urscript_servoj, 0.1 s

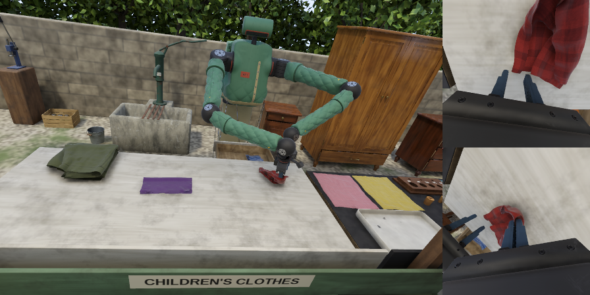R joints 64 9 -66 63 76 -94 -14, 889 89 889, -24 20 -95, 84 -44 -30, 3. L joints 90 38 -118 104 76 -61 57, 755 156 851, 10 0 -99, -24 -97 -2, 33. Torso joints 763. Base. Camera 1838 -406 1565, -86 14 -48, 9 99 12
servoj([1.1123, 0.1645, -1.1566, 1.0910, 1.3298, -1.6320, -0.2473]) # right
rq_move(248) # right
servoj([1.5786, 0.6587, -2.0627, 1.8086, 1.3326, -1.0588, 0.9917]) # left
rq_move(177) # left
set_torso([0.763])
set_base([0.000, 0.000, 0.0000])

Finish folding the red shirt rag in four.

servoj([1.1125, 0.1643, -1.1565, 1.0905, 1.3301, -1.6320, -0.2488]) # right
rq_move(255) # right
servoj([1.5692, 0.6472, -2.0582, 1.7890, 1.3489, -1.0624, 0.9911]) # left
